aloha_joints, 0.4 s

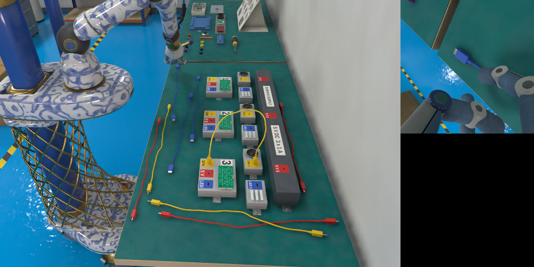R joints -8 57 43 113 -141 1 -98, 358 442 71, -3 62 -78, -4 -78 -62, 34, tips 0 28 102, 20 12 147, -20 12 146. Torso joints 590. Base. Camera 583 -1094 780, -6 79 -61, 100 6 -2
[-0.147, 0.999, 0.749, 1.968, -2.468, 0.019, -1.716, 0.24, 0.000, 0.028, 0.102, 0.020, 0.012, 0.147, -0.020, 0.012, 0.146, 0.590, 0.000, 0.000, 0.000]

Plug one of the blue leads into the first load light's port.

[-0.179, 1.083, 0.752, 1.927, -2.510, 0.077, -1.756, 0.24, 0.000, 0.028, 0.102, 0.020, 0.012, 0.146, -0.020, 0.012, 0.147, 0.590, 0.000, 0.000, 0.000]
